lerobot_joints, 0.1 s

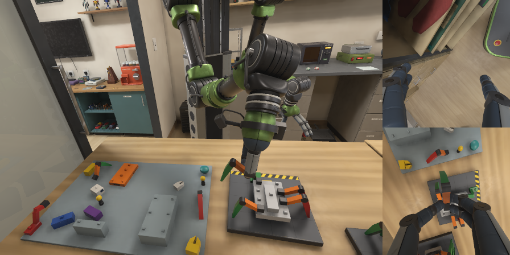R joints 6 24 99 -25 -97 -151, 597 -320 1014, -13 1 -99, -70 71 10, 6, tips 0 -11 144, 12 11 146, -12 12 146. L joints 0 -25 117 0 -107 0, 330 221 798, 42 0 -91, -91 0 -42, 126, tips 0 75 145, 12 -74 147, -12 -74 147. Torso joints 672. Base. Camera 841 -559 1312, -80 35 -48, 44 89 -8
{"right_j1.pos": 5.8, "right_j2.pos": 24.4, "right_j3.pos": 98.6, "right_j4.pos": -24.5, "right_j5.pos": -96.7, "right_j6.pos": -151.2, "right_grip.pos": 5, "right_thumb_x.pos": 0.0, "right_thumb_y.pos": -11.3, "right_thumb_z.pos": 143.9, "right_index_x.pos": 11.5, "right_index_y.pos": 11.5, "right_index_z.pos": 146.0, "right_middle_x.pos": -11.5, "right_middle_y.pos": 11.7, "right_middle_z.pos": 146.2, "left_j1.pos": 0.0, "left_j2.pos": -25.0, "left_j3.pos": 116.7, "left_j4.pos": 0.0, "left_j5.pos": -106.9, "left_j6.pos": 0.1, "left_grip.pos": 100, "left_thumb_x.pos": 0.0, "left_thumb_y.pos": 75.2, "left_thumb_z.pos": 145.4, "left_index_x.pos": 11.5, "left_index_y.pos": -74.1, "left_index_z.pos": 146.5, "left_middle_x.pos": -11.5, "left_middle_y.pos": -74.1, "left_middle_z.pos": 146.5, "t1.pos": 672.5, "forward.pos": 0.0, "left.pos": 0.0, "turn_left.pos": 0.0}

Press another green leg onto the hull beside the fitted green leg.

{"right_j1.pos": 3.8, "right_j2.pos": 20.6, "right_j3.pos": 93.9, "right_j4.pos": -21.4, "right_j5.pos": -87.6, "right_j6.pos": -148.6, "right_grip.pos": 0, "right_thumb_x.pos": 0.0, "right_thumb_y.pos": 17.8, "right_thumb_z.pos": 126.8, "right_index_x.pos": 11.5, "right_index_y.pos": -16.3, "right_index_z.pos": 130.3, "right_middle_x.pos": -11.5, "right_middle_y.pos": -17.3, "right_middle_z.pos": 129.2, "left_j1.pos": 0.0, "left_j2.pos": -25.0, "left_j3.pos": 116.7, "left_j4.pos": 0.1, "left_j5.pos": -106.9, "left_j6.pos": 0.1, "left_grip.pos": 100, "left_thumb_x.pos": 0.0, "left_thumb_y.pos": 75.2, "left_thumb_z.pos": 145.4, "left_index_x.pos": 11.5, "left_index_y.pos": -74.1, "left_index_z.pos": 146.5, "left_middle_x.pos": -11.5, "left_middle_y.pos": -74.1, "left_middle_z.pos": 146.5, "t1.pos": 672.5, "forward.pos": 0.0, "left.pos": 0.1, "turn_left.pos": 0.0}
